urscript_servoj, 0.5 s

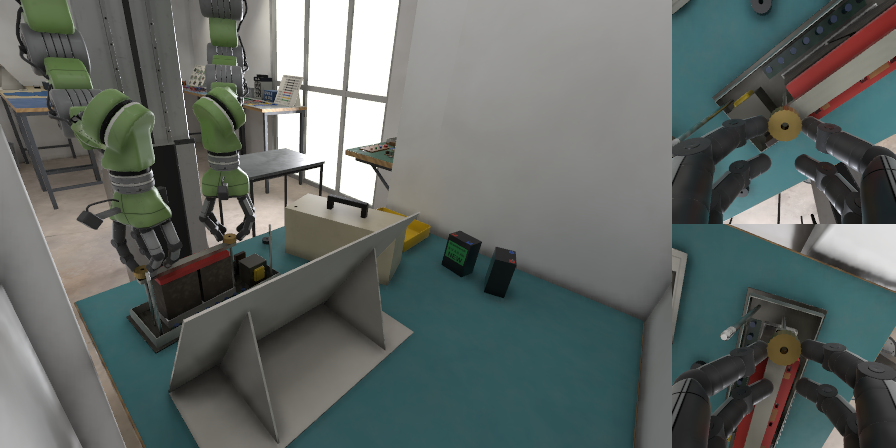R joints 2 -10 47 65 134 129 -70, 488 -215 140, 0 0 -100, -93 -36 0, 24, tips 18 -19 147, 18 21 147, -18 18 146, -18 -18 146. L joints -32 -6 67 30 144 111 -129, 469 -42 141, 0 0 -100, -57 -82 0, 25, tips 18 21 147, 18 -20 147, -18 -19 146, -18 18 146. Torso joints 833. Base. Camera 1060 -357 494, -59 67 -45, 72 69 7
servoj([0.0393, -0.1699, 0.8193, 1.1399, 2.3331, 2.2472, -1.2137]) # right
rq_move(206) # right
set_thumb([0.018, -0.019, 0.147]) # right
set_index([0.018, 0.021, 0.147]) # right
set_middle([-0.018, 0.018, 0.146]) # right
set_ring([-0.018, -0.018, 0.146]) # right
servoj([-0.5551, -0.0968, 1.1608, 0.5321, 2.5076, 1.9433, -2.2503]) # left
rq_move(204) # left
set_thumb([0.018, 0.021, 0.147]) # left
set_index([0.018, -0.020, 0.147]) # left
set_middle([-0.018, -0.019, 0.146]) # left
set_ring([-0.018, 0.018, 0.146]) # left
set_torso([0.833])
set_base([0.000, 0.000, 0.0000])

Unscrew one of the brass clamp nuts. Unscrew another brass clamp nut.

servoj([0.0436, -0.1812, 0.8347, 1.1308, 2.3378, 2.2417, -1.3156]) # right
rq_move(244) # right
set_thumb([0.018, 0.013, 0.130]) # right
set_index([0.018, -0.022, 0.122]) # right
set_middle([-0.018, -0.021, 0.124]) # right
set_ring([-0.018, 0.021, 0.124]) # right
servoj([-0.5598, -0.0899, 1.1454, 0.5449, 2.5035, 1.9530, -2.1459]) # left
rq_move(244) # left
set_thumb([0.018, -0.019, 0.124]) # left
set_index([0.018, 0.029, 0.113]) # left
set_middle([-0.018, 0.028, 0.116]) # left
set_ring([-0.018, -0.027, 0.116]) # left
set_base([0.000, 0.000, 0.0003])
